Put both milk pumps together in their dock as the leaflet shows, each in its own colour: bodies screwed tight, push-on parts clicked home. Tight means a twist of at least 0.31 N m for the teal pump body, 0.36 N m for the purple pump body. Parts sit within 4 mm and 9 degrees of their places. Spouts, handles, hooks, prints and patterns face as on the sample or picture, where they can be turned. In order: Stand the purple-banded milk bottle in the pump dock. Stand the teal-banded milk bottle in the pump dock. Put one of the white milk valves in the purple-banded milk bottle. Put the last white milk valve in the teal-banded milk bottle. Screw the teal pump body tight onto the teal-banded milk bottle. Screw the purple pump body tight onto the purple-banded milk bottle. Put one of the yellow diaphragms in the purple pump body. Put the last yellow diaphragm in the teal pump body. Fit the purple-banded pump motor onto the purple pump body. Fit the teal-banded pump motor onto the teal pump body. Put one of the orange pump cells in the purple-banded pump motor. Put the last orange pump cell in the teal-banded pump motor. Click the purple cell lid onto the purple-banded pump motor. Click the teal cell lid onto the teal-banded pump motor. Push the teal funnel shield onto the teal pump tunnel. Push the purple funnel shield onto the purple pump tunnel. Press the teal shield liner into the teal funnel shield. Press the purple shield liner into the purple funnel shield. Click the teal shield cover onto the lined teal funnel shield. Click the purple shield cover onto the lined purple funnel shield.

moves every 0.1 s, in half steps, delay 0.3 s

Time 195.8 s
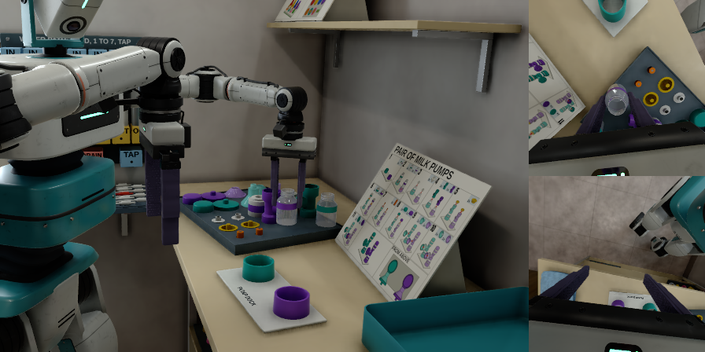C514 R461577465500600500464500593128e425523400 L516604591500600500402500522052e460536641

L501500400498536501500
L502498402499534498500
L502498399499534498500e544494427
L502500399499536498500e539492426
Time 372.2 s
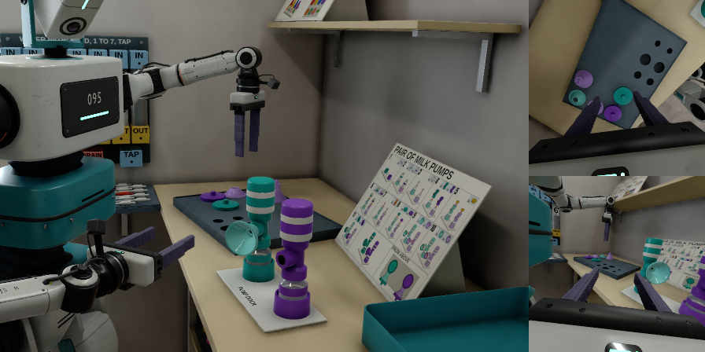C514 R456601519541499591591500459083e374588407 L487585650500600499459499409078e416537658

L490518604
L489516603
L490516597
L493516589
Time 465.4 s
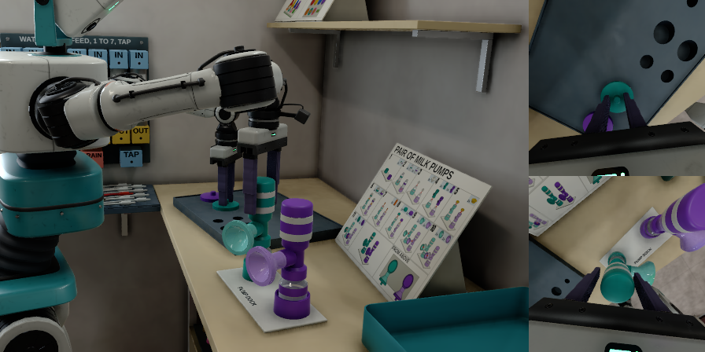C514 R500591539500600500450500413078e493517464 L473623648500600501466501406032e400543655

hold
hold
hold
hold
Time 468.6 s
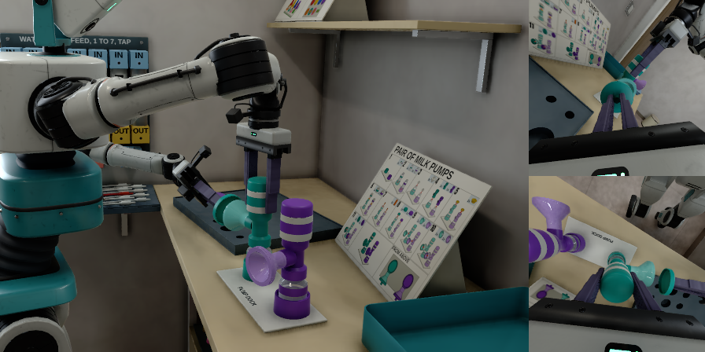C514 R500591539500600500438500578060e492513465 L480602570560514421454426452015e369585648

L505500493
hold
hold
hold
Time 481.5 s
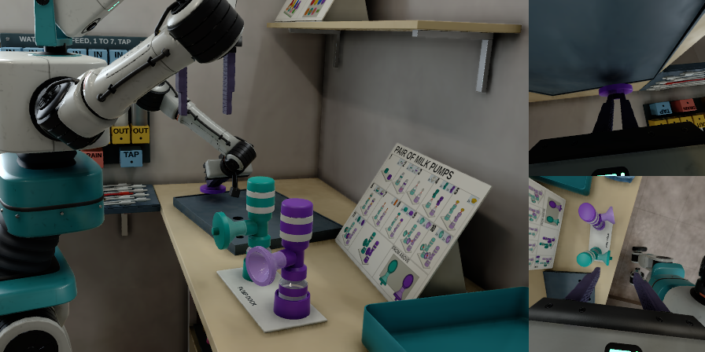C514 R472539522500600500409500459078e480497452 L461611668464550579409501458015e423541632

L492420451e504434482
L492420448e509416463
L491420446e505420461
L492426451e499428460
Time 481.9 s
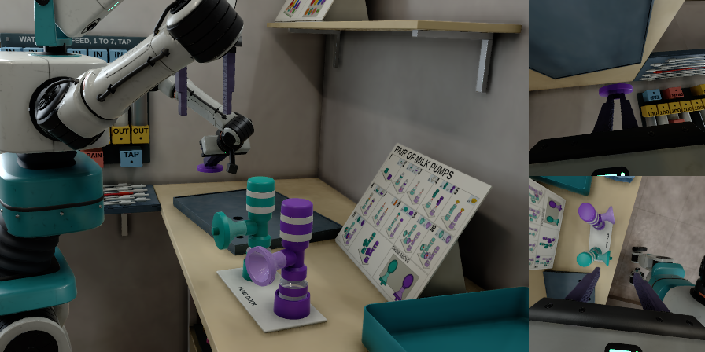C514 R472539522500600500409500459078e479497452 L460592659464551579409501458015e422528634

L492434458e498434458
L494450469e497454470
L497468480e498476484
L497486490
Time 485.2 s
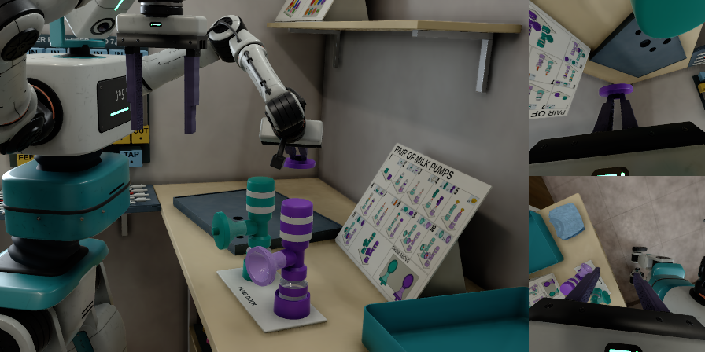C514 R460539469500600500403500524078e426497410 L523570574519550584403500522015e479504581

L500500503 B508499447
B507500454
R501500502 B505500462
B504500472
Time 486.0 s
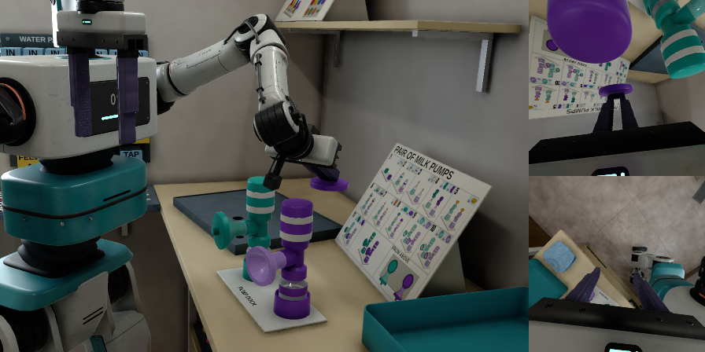C514 R443539450500600500414500552078e391497404 L536569531544550574414500551015e497503549

hold
hold
hold
hold
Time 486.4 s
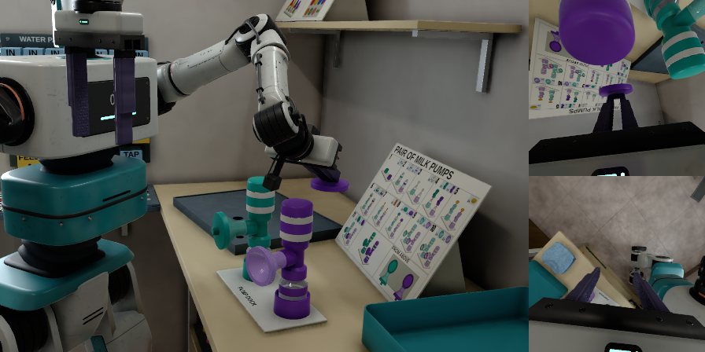C514 R443539450500600500415499552078e389497404 L536569531544550574414500551015e497503548

L487506500492492496500e493490498
L473514498483484491500e489482496
L465516497479478489500e493486501
L462518497477476487500
L463520496477476487500
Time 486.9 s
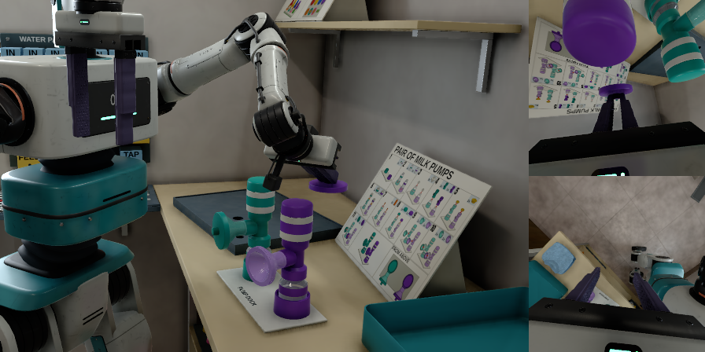C514 R443539450499600500415499553078e389497404 L534571531543552574412504547015e497503548

L463520496476476489500
L465518494475476487500
L465518494476476486500
L465518492477476487500
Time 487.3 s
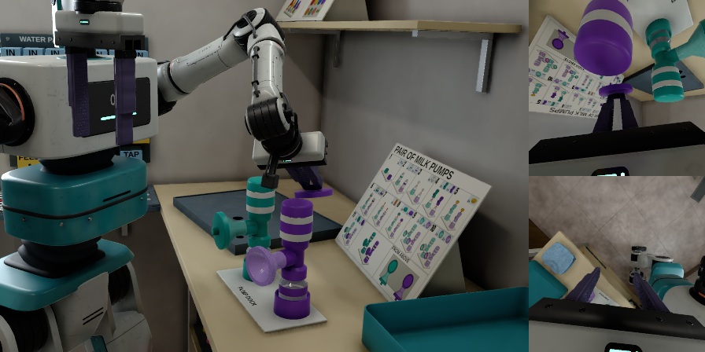C514 R443539450500600500415499553078e389498404 L526575530536561571407520530015e496500549

L467518490476476489500
L467518490476476489500
L470518491477476487500e497486512
L469518489477476487500
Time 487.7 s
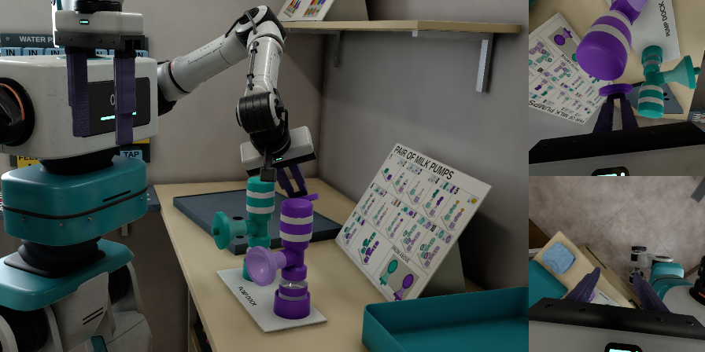C514 R443539450500600500415499553078e389497404 L518579528530570565406533507015e497499552

L470518488476476486500
L470518488475476487500e508500519
R502500503500498500500 L470518488476478489500e509502521
R517504512500492500500 L472518487476478489500
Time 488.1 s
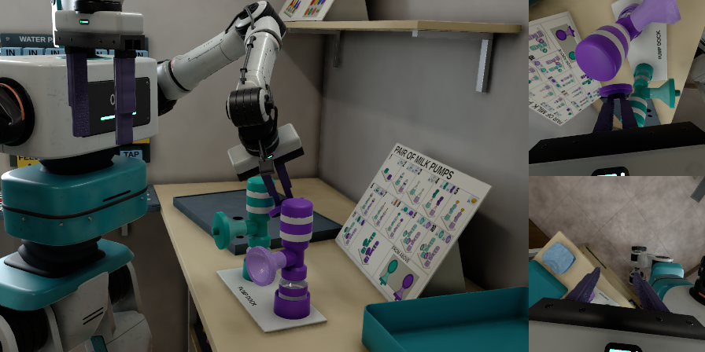C514 R443539450500600500415499553078e389497404 L511583526526578556411542484015e497497555

R536508523500484500500 L472516484477476487500
R554512536500474500500 L472516484477476487500
R569514545500466500500 L472518484476476489500
R574514549500462500500e574484533 L474516483475476487500
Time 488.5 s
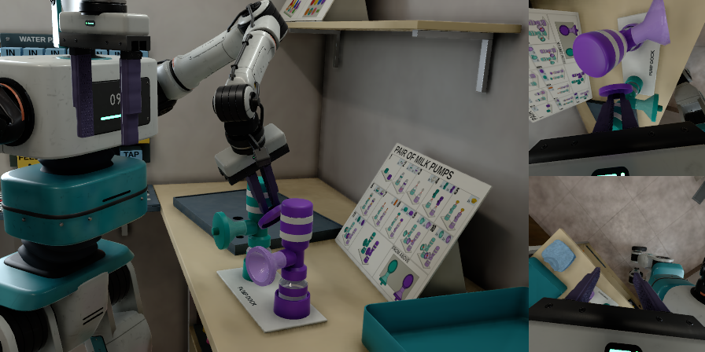C514 R446539452499600500413499549078e391497405 L505587523526585545420545460015e498496559

R575514550500462497500 L475516481475476487500
R572516550500462497500 L474516480477476487500
R575516550502462499500 L474516480477476487500
R575516550502464499500e571500546 L476516479476478489500
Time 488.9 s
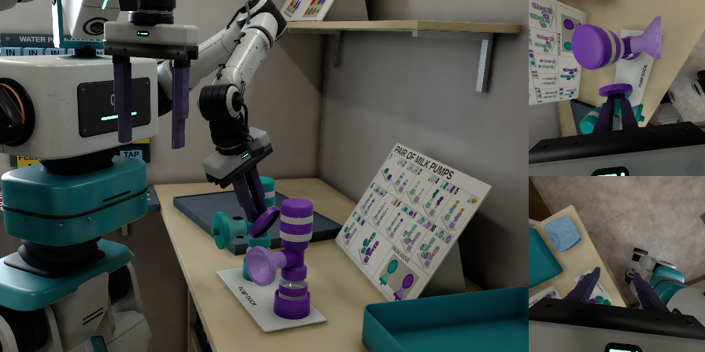C514 R461542462499600500403499525078e406494410 L499590519527590534434543439015e497494560

R574514552500464497500 L476514479476478489500
R574514552500462497500 L474514477475476487500
R574516549500462497500 L476516476476476486500e480486478
R575516548500464497500 L477516474477476487500e476486473
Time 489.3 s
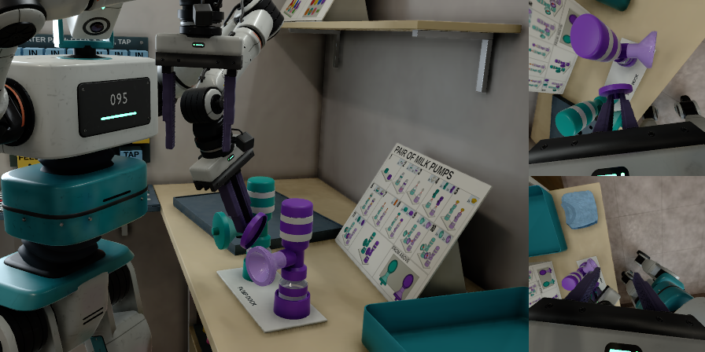C514 R477546473499600500400499496078e423494420 L493594515531592523450536421015e495492559

R575514550499464498500 L477514474476476489500
R575514550499462498500e554514572 L477514474476476489500
R575518550500462497500e547516573 L477514474475478487500
R575528548500464497500e544526575 L481514472476478486500
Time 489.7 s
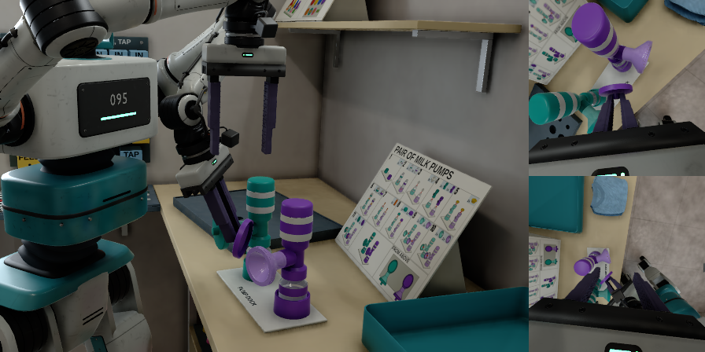C514 R493549484499600500405499468078e438497432 L487597509537592512469525408015e491489554

R571540546500466497500e541534575 L485514471477476487500
R557562537500472497500e534540553 L497512477480480490500
R540576525500480497500e524542527 L509508483484486492500
R521566511e515532506 L508504491492492496500
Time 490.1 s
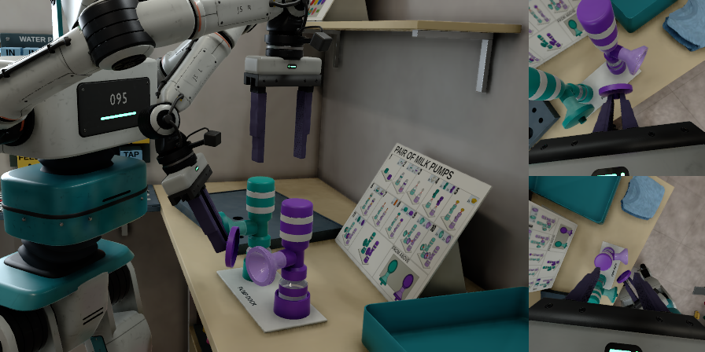C514 R510555495499600500418499443078e450501449 L483600503546589503488509401015e486488546

R508546504e508522494
R502524499e504510492 L500500500
Re501504494
R500498500500498500500
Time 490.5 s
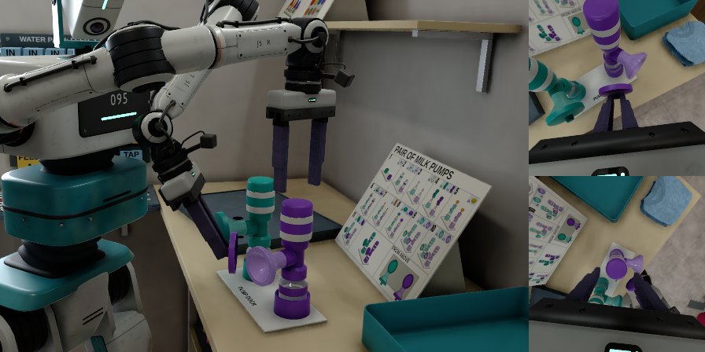C514 R517569500500600500426499433078e456510458 L484602500549587499498500400015e483489542

R500498500
R500500500500500500500
R500502500
R502514499
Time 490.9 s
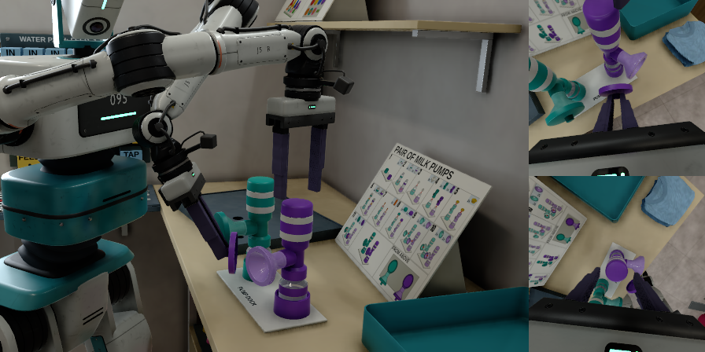C514 R517571500500600500426500432078e456512457 L484602500549587499497500400015e483489542

R503530500
R503546500
R500556500e503518490
R500558500
R500554500
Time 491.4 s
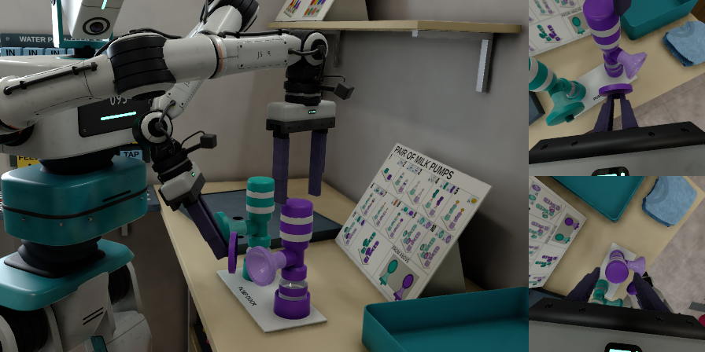C514 R517574500500600500426500433078e457513456 L484602500549587499497500400015e483489542

R500546500
R500532500
R500516500
hold
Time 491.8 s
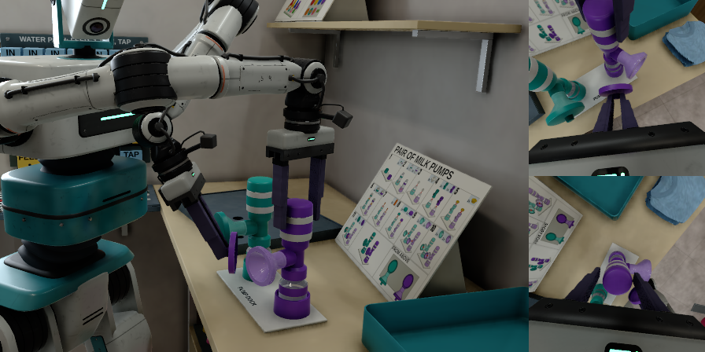C514 R517586500500600500426500433078e458518455 L484602500549587499497500400015e483489542

hold
R500500500500500500469
hold
hold
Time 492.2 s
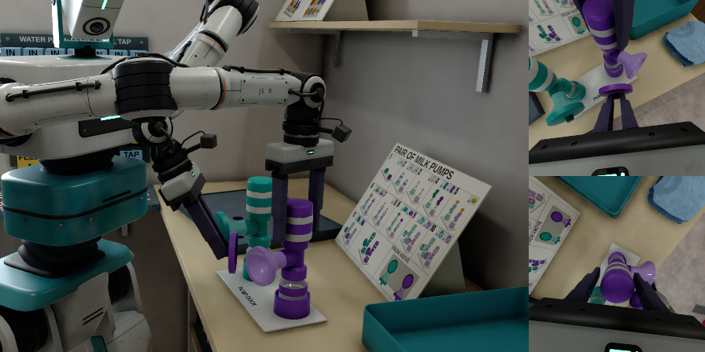C514 R517591500500600500426500433078e458521454 L484602500549587499497500400015e483489542

hold
hold
hold
R500498500500506500500
R500498500500542500500
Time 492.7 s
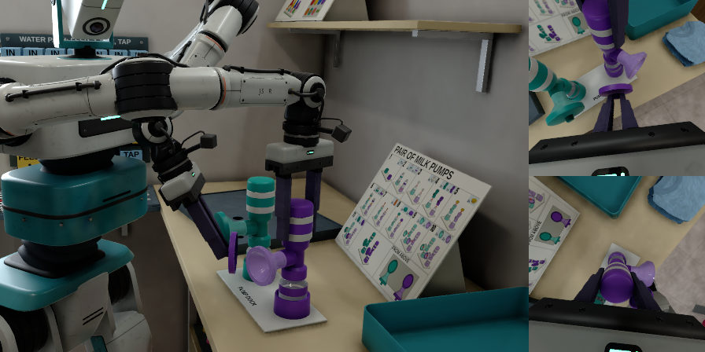C514 R517591500500600500426500433060e458521454 L484602500549587499497500400015e483489542

R500500500500582500500e498490501
R500500500500598500500
R500500500500592500500
R500506500500558500500
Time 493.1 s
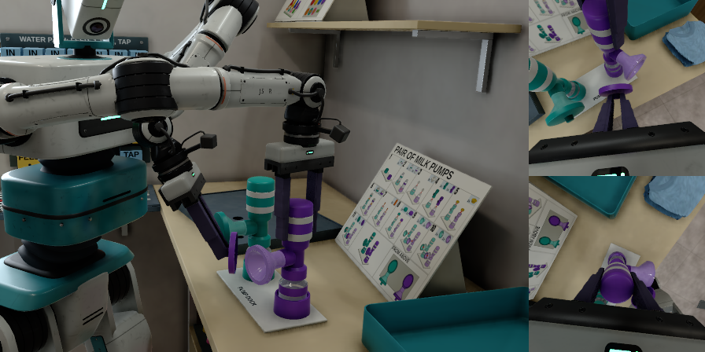C514 R517591500500600500418500443060e458521454 L484602500549587499497500400015e483489542

R500512500
R500518500
R500522500500500500500
Re500502500
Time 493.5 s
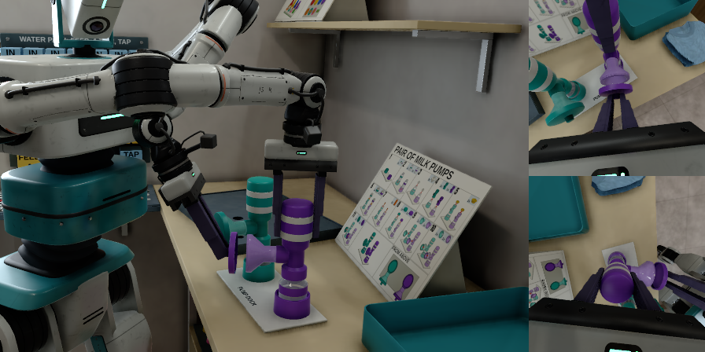C514 R517591500500600500400500502060e458519454 L484602500549587499497500400015e483489541

hold
hold
hold
hold
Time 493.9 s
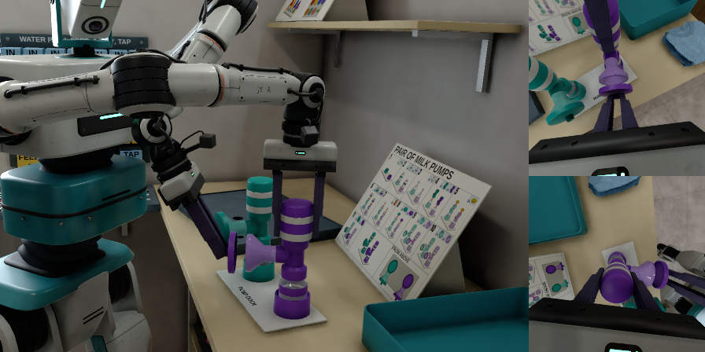C514 R517591500500600500400500503060e458519454 L484602500550587499497500400015e483489541

hold
hold
hold
hold
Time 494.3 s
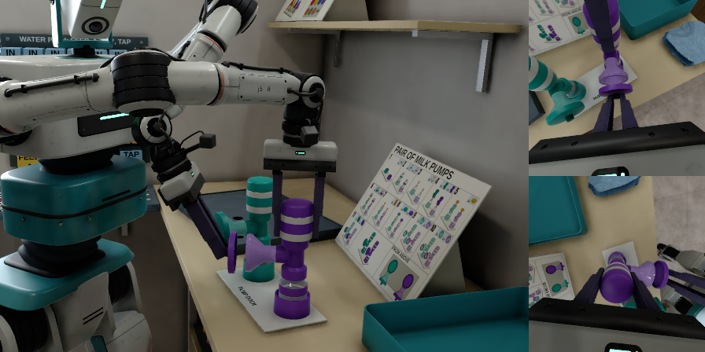C514 R517591500500600500400500504060e458519455 L484602500550587499497500400015e483489541

hold
hold
hold
hold
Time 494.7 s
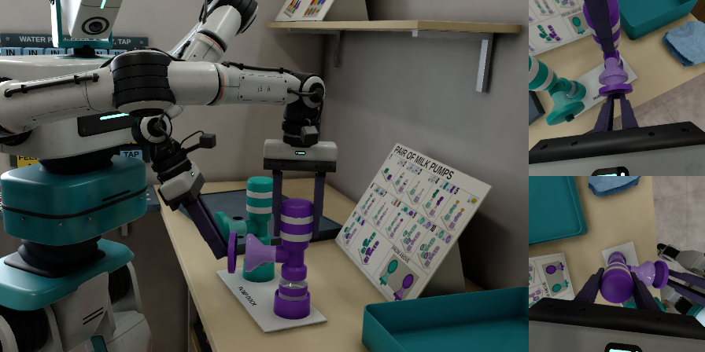C514 R517591500500600500400500504060e458519455 L484602500550587499497500400015e483489541

hold
hold
hold
hold
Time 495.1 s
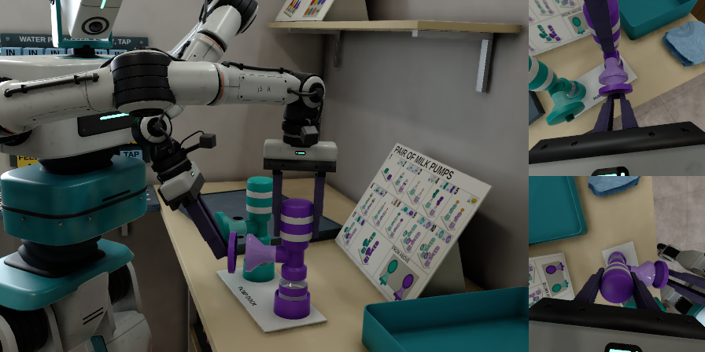C514 R517591500500600500400500504060e458519455 L484602500550587499497500400015e483489541

hold
hold
hold
hold
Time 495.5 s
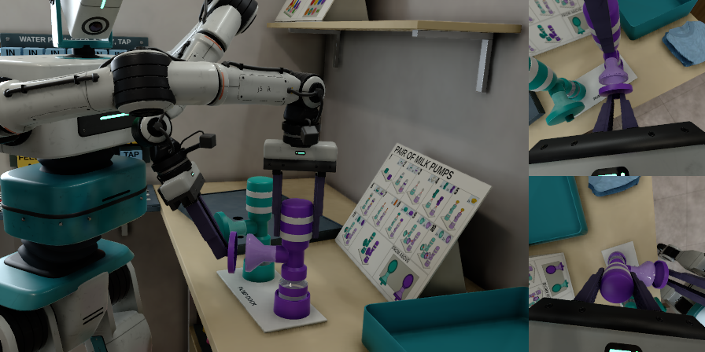C514 R517591500500600500400500504060e458519455 L484602500550587499497500400015e483489542

hold
hold
L513502500
L527502502499500498500
L534502501
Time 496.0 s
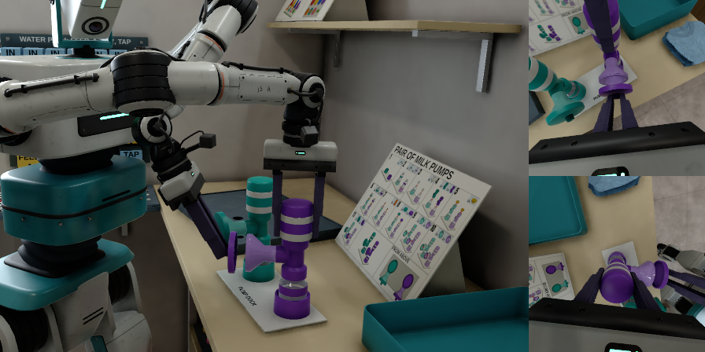C514 R517591500500600500400500504060e458519455 L484602500550587499497500400015e483489542

R500524500 L533502500
R490524500501498507500 L531502501
R480524500500498513500 L528502501
R477522500500498516500 L523504500
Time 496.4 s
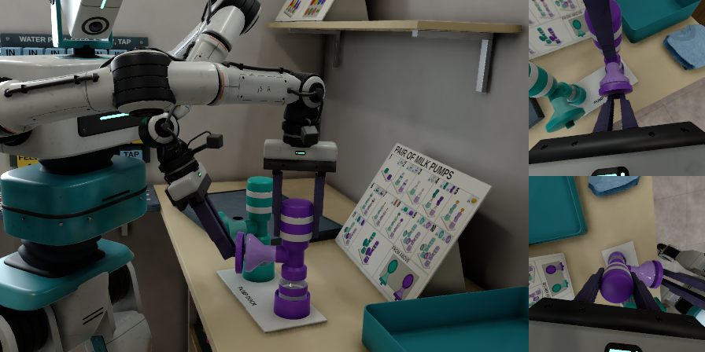C514 R517591500500600500400500504060e458519455 L488602501550587499497500400015e485489543

R480522500501498514500
R490524500499498508500 L513502500
R500524500498498501500 L506500501
R503524500
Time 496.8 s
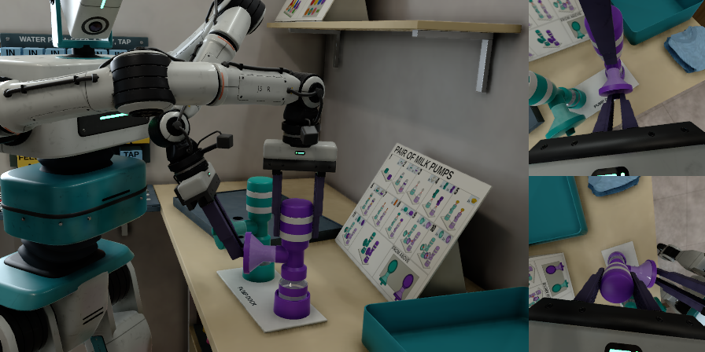C514 R517591500500600500400500504060e458519454 L491602501549587498497500400015e487489546

R502522499500498500500 L504500499
hold
hold
hold
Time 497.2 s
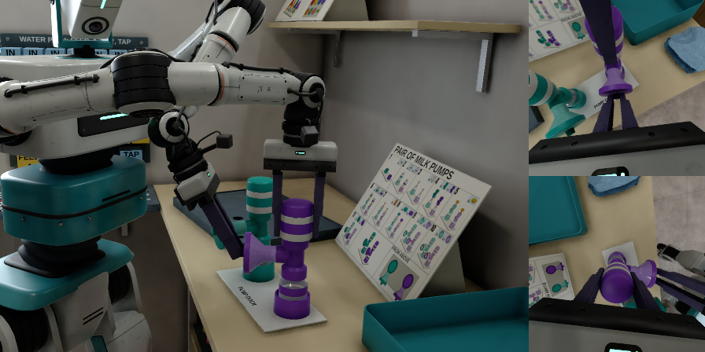C514 R517591500500600500400500504060e458519455 L491602501549587498497500400015e486489546

hold
hold
hold
hold
